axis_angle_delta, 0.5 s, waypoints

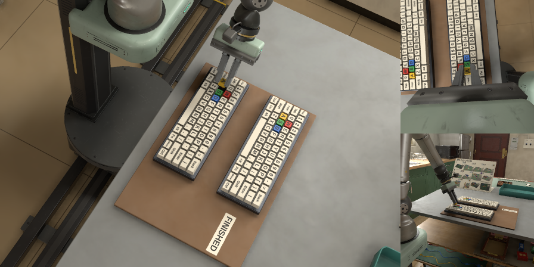R 364 -139 925, 0 -49 -87, -100 1 0, 15. Camera 594 -966 2166, -15 47 -87, 88 46 10

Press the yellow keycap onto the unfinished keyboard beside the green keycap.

position: 0.0 0.2 -0.9; rotation: -0.17 0.17 0.97 0.3; gripper: 1.1
